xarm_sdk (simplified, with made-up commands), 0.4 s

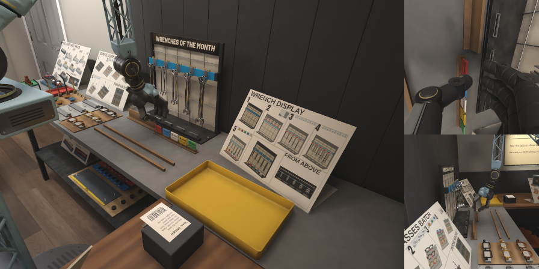R 604 -99 950, 42 -6 -90, 90 -11 43, 14, tips 0 -10 175, 30 27 179, 0 27 179, -30 27 179. Camera -171 -827 1437, 75 46 -48, 53 -84 3
arm.set_servo_cartesian([603.9, -99.0, 950.4, 154.7, 0.5, 82.6])
arm.set_gripper_position(79)
arm.move_thumb(0.0, -10.3, 174.8)
arm.move_index(30.3, 26.7, 178.6)
arm.move_middle(0.0, 27.1, 178.5)
arm.move_ring(-30.3, 26.9, 178.6)

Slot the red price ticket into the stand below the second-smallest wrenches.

arm.set_servo_cartesian([603.9, -100.1, 936.1, 155.1, 0.1, 82.4])
arm.set_gripper_position(77)
arm.move_thumb(0.0, -10.2, 174.8)
arm.move_index(30.3, 27.1, 178.8)
arm.move_middle(0.0, 26.4, 178.1)
arm.move_ring(-30.3, 27.1, 178.8)
